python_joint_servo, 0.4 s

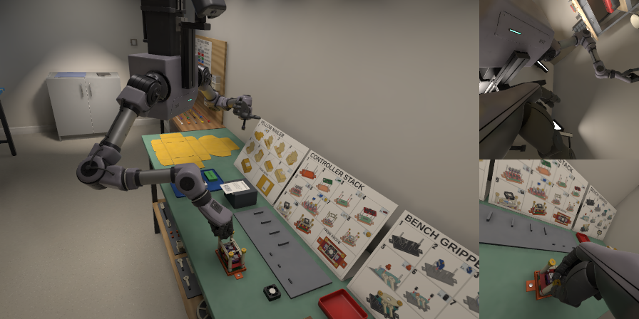R joints -11 49 120 38 -63 19, 442 -422 88, -1 0 -100, 100 9 -1, 7, tips 14 36 124, 21 59 125, 5 57 124, -11 40 59, -27 38 55. L joints -11 53 138 158 -36 -166, 358 107 349, 74 -64 18, 66 65 -39, 96, tips 15 12 123, 26 -105 124, 5 -106 125, -16 -106 122, -40 -102 103. Torso joints 471. Base. Camera 694 -1106 727, -26 86 -44, 95 32 7
right.servo_j([-0.200, 0.862, 2.086, 0.658, -1.101, 0.330])
right.gripper.move(0.007)
right.move_thumb(0.014, 0.036, 0.124)
right.move_index(0.021, 0.059, 0.125)
right.move_middle(0.005, 0.057, 0.124)
right.move_ring(-0.011, 0.040, 0.059)
right.move_little(-0.027, 0.038, 0.055)
left.servo_j([-0.193, 0.919, 2.414, 2.760, -0.636, -2.901])
left.gripper.move(0.096)
left.move_thumb(0.015, 0.012, 0.123)
left.move_index(0.026, -0.105, 0.124)
left.move_middle(0.005, -0.106, 0.125)
left.move_ring(-0.016, -0.106, 0.122)
left.move_little(-0.040, -0.102, 0.103)
torso.move(0.471)
base.move(0.000, 0.000, 0.000)

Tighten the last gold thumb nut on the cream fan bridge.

right.servo_j([0.027, 0.321, 2.010, -0.175, -1.604, 0.853])
right.gripper.move(0.000)
right.move_thumb(0.017, 0.050, 0.119)
right.move_index(0.021, 0.051, 0.122)
right.move_middle(0.005, 0.051, 0.122)
right.move_ring(-0.011, 0.041, 0.057)
right.move_little(-0.027, 0.039, 0.051)
left.servo_j([-0.190, 0.909, 2.416, 2.745, -0.637, -2.888])
